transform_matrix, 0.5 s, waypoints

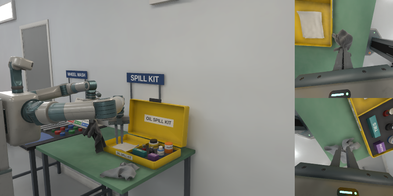R 470 -435 181, 0 0 -100, 82 -57 0, 18. L 507 -103 254, -3 -3 -100, -98 -22 4, 3. Base. Camera -503 -1559 697, 73 66 -16, 67 -74 -1
right matrix: 0.573 0.820 -0.001 0.470 0.820 -0.573 0.004 -0.435 0.003 -0.003 -1.000 0.181; gripper: 0.018
left matrix: 0.219 -0.975 -0.034 0.507 -0.975 -0.218 -0.034 -0.103 0.025 0.040 -0.999 0.254; gripper: 0.003
base: 0.000 0.000 0.000

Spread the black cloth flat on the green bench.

right matrix: 0.573 0.820 0.000 0.470 0.820 -0.573 0.003 -0.435 0.002 -0.002 -1.000 0.181
left matrix: 0.263 -0.965 0.001 0.511 -0.965 -0.263 0.002 -0.086 -0.002 -0.001 -1.000 0.277
